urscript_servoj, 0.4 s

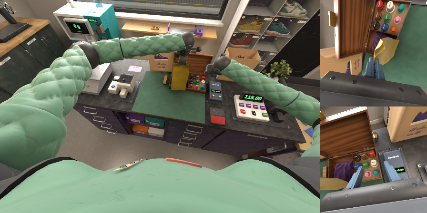R joints 40 57 -54 112 34 -73 -118, 791 -373 1075, 56 -11 -82, -20 -98 0, 59. L joints 76 14 -88 90 57 -79 -23, 832 -161 1135, 35 -7 -93, -92 18 -36, 3. Torso joints 935. Base. Head 0 58. Camera 136 -6 1679, 52 0 -85, 0 -100 0
servoj([0.7004, 1.0016, -0.9381, 1.9558, 0.5876, -1.2746, -2.0648]) # right
rq_move(118) # right
servoj([1.3267, 0.2365, -1.5345, 1.5627, 0.9867, -1.3867, -0.3993]) # left
rq_move(249) # left
set_torso([0.935])
set_base([0.000, 0.000, 0.0000])
set_head([-0.0022, 1.0103])

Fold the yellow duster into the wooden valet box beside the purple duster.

servoj([1.3184, 0.2051, -1.5327, 1.4714, 1.0008, -1.3654, -0.4550]) # left
rq_move(250) # left
set_base([0.000, 0.000, -0.0001])
